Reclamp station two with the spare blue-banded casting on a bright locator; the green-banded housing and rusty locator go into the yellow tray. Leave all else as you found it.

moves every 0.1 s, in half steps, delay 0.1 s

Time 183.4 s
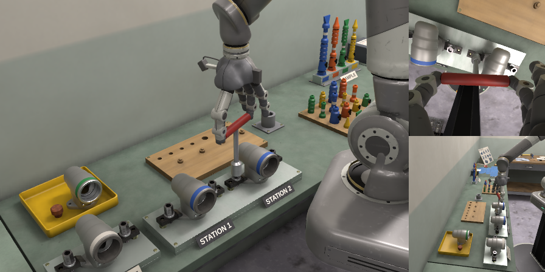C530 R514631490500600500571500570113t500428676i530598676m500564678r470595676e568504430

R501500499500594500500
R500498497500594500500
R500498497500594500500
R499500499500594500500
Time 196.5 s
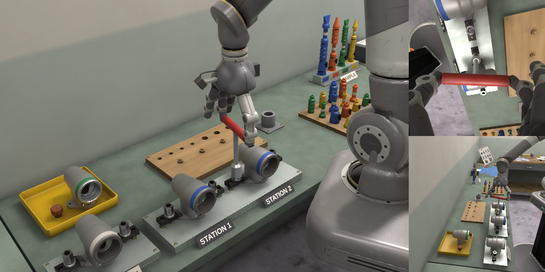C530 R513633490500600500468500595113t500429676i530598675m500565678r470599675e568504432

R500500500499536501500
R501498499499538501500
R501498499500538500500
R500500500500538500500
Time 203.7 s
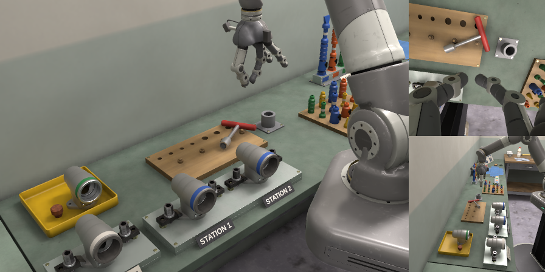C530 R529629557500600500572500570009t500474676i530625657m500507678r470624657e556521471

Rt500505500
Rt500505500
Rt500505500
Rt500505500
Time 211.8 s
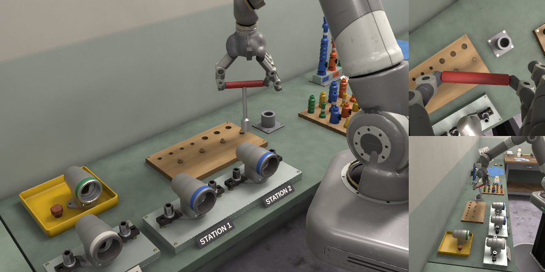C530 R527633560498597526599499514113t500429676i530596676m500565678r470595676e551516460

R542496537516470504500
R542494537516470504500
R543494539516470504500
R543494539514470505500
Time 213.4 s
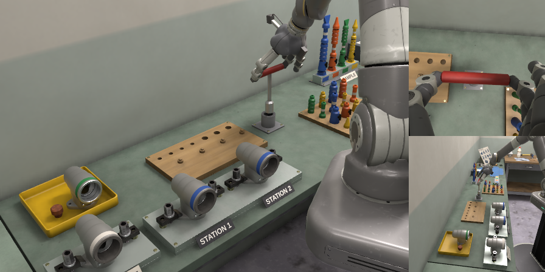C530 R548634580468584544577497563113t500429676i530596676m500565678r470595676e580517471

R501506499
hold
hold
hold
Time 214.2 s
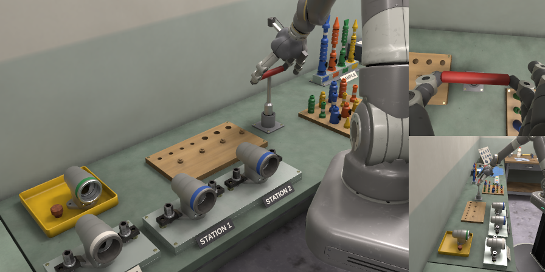C530 R548636580467583544578497563113t500429676i530596676m500565678r470595676e581518472

R500526500
R501534499
R501536499
R499532499
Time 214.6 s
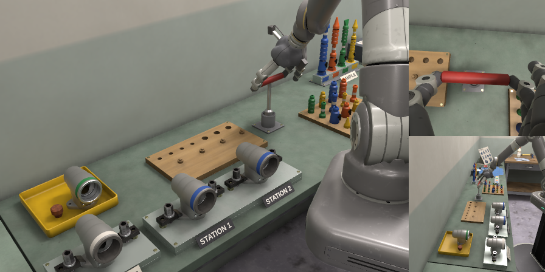C530 R548643580467583544577497563113t500429676i530596676m500565678r470595676e583521476

R500524500
hold
hold
R500500497
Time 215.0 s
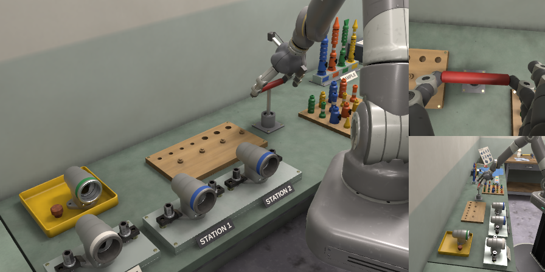C530 R548646580467583544577497563113t500429676i530596676m500565678r470595676e584522478

hold
R500502500t500522501i500499500m500465499r500499500
R500500500t500507501m500488501r500499500
Rt500499500i500501500m500501500r500501500
Rt500498500i500501500m500502500r500501500
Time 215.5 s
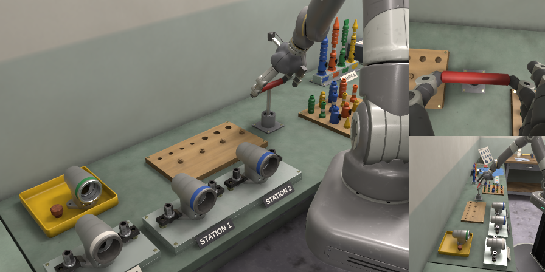C530 R548646580467583544577497563116t500428676i530595676m500567678r470595676e584522477

Rt500497500m500503500
Rt500496500m500503500
Rt500490501i500514492m500513500r500514492
Rt500490500i500517490m500512500r500517490
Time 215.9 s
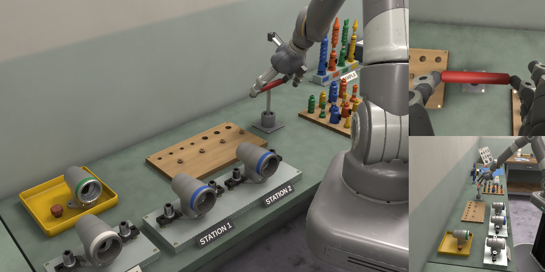C530 R548646580467583544577497563127t500423676i530598675m500572678r470598675e584522477

Rt500494500i500516490m500508500r500517490
R500498500t500499499i500515489r500516489
R501484499i500512491r500513490
R501470499i500509493
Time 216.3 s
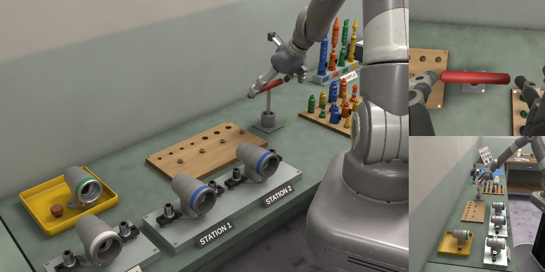C530 R548645580467583544577497563140t500417676i530618662m500580678r470619662e584522477

R500460494494500494500i500506495r500505495
R500454492487498490500
R500450489480498486500
R504452484474500481500
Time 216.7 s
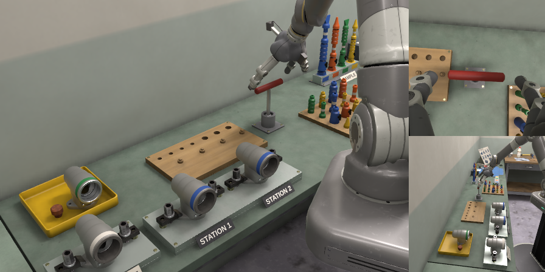C530 R548634577473590535577499564140t500417676i530624657m500580678r470624657e575518472

R504452479473502477500
R502456474471502475500
R504460473470500477500
R504464470471500478500
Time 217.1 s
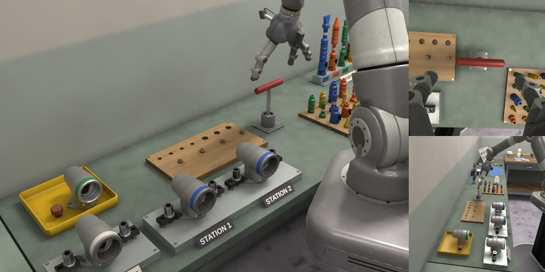C530 R549626572487598518577499564140t500417676i530624657m500580678r470624657e566518470

R504466470471500478500
R502468469473500479500
R501480482483500486500
hold
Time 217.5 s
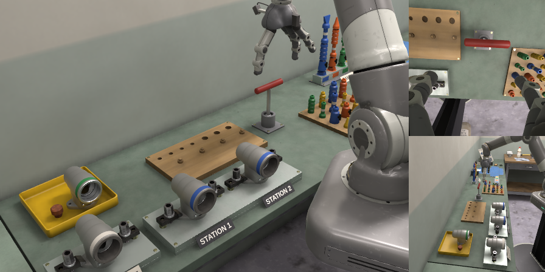C530 R550620566500600501577499563140t500417676i530624657m500580678r470624657e562520472

R501500499
hold
hold
hold
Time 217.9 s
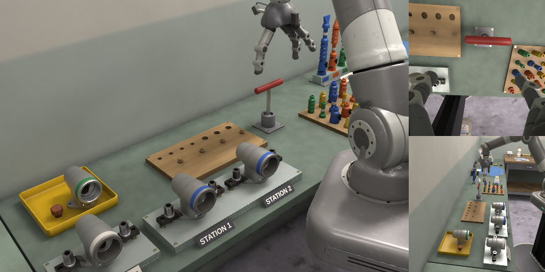C530 R550620566500600500577500564140t500417676i530624657m500580678r470624657e561520472

hold
hold
hold
hold
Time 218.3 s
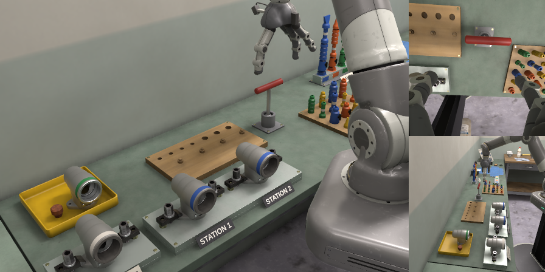C530 R550620566500600500577500564140t500417676i530624657m500580678r470624657e561520472

hold
hold
hold
hold
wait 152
done
